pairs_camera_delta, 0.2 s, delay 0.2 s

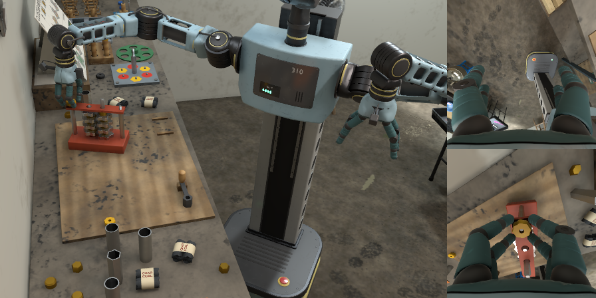R -504 -160 1643, -6 80 59, 17 -57 80, 21, tips 19 -19 131, 19 19 131, -19 18 131, -19 -18 131. L 355 -16 1222, -6 80 59, -92 -28 29, 112, tips 19 66 131, 19 -66 131, -19 -66 131, -19 66 131. Base. Camera 1051, 6 -81 -59

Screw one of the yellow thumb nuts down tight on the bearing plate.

R: position x=+0 y=+0 z=+0 rotation rx=+3.4 ry=-44.7 rz=-32.9 grip=-1 thumb thumb_x=+0 thumb_y=+0 thumb_z=+0 index index_x=+0 index_y=+0 index_z=+0 middle middle_x=+0 middle_y=+0 middle_z=+0 ring ring_x=+0 ring_y=+0 ring_z=+0 | L: position x=+0 y=+0 z=+0 | base forward=+0 left=+0 turn_left=+0.0
